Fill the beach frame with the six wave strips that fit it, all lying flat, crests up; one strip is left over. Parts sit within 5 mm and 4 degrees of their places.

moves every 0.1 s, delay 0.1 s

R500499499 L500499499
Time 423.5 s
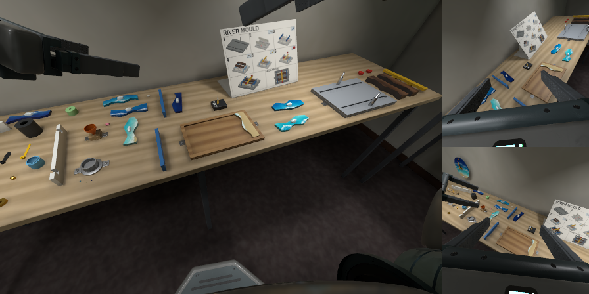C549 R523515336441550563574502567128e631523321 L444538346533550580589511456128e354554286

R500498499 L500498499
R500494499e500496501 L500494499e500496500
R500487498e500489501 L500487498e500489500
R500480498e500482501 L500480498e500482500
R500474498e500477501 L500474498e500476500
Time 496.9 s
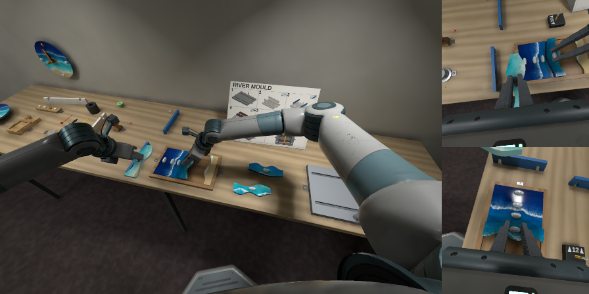C549 R461663371447584512523500597028e577582345 L420639359510588547598500478012e350582270

R500506499
R500504499
R501503499
hold
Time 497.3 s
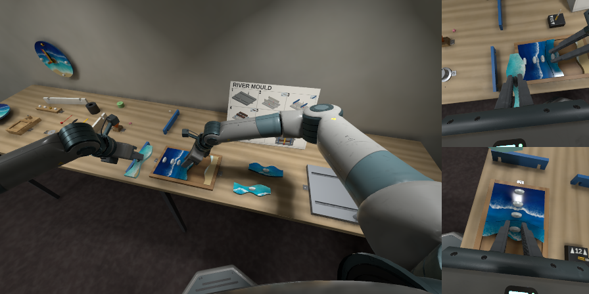C549 R461666371447584512523500597028e576583345 L420639359510588547598500478012e350582270

hold
hold
R501500499501500500510
hold
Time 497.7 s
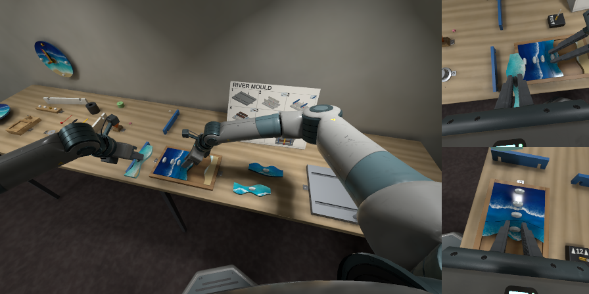C549 R460666371447584512523500597028e576584345 L420639359510588547598500478012e350582270

hold
hold
R501498499
R501495499
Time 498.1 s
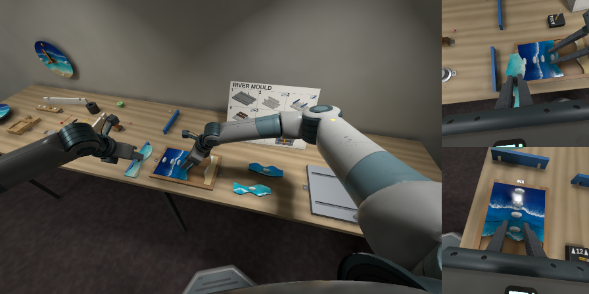C549 R460667371447584513523500597038e576584345 L420639359510588547598500478012e350582270

R502490499
R504481498
R508471496500500500504
R515459493
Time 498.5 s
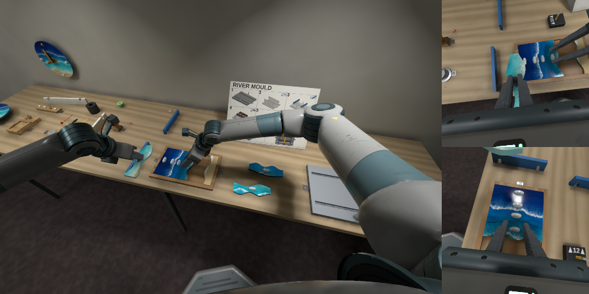C549 R461663370447584513523499597038e576583345 L420639359511588547598500478012e350582270

R523450490500499499511e525467504
R534449486500498499500e535464501
R543453482499497499513
R553465478499497499500
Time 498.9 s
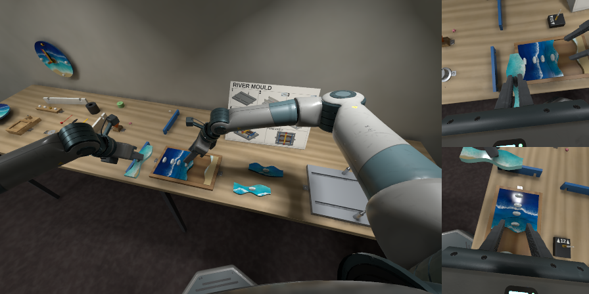C549 R469647367448584513522499598065e585573346 L420639359511588547598500478012e350582270

R560477475499497498507
R567490473499497498500e560488478
R571498471499497498500e562489473
R573503470499497498500
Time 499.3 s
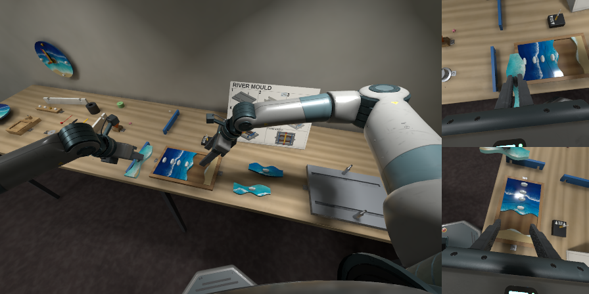C549 R489640360449585511519499598073e603566341 L420639359511588547598500478012e350582270

R574505469499496498500
R574505469499496498500
R573506470499496498503e560492454
R571511471499497498500e555493452
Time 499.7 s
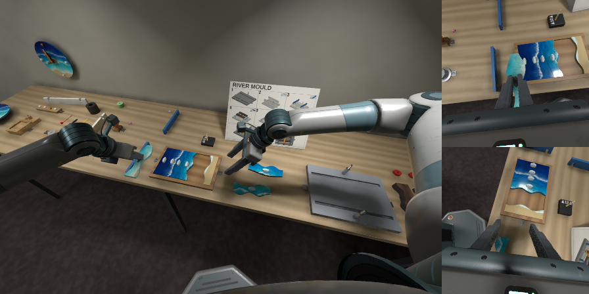C549 R513642350450586508515499599074e625564329 L420639359511588547598500478012e350582270

R566516473499497498500e548495453
R558522476e538498458
R548525480500498498500e529502465
R534522485
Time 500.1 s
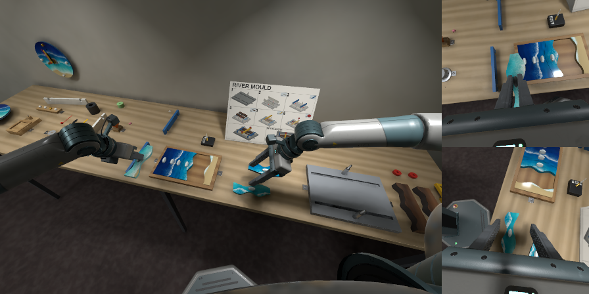C549 R534647342451587506512499599076e642562313 L420639359510588547598500478012e350582270

R522518490
R512510494
R505505497
hold
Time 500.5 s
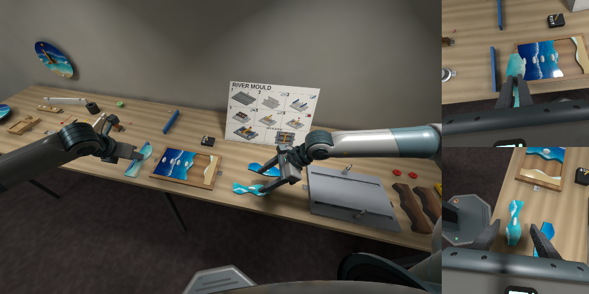C549 R542653339452588506511499599076e648563306 L420639359510588547598500478012e350582270

hold
R500499499
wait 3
R499499499
hold
hold
R499499499
hold
hold
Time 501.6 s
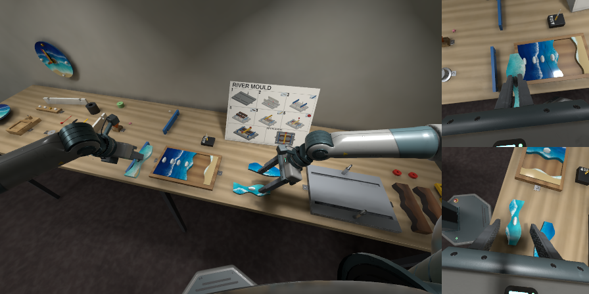C549 R542653339452588506511499599076e648563306 L420639359510588547598500478012e350582270

hold
R498502500500500500492
R495506500499499500476
R489513500
R485519501500499500486
R483525501500500500500
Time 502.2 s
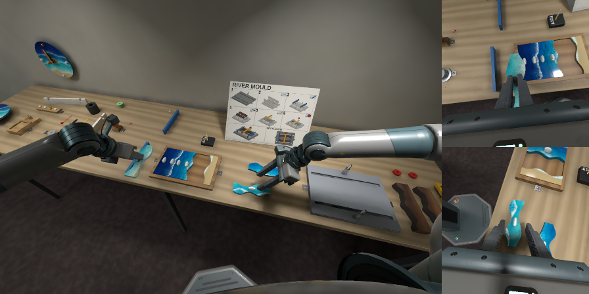C549 R540655339452588505510500599052e646564308 L420639359510588547598500478012e350582271

R483528501500500500496
R487526500
R492521500
R496514500
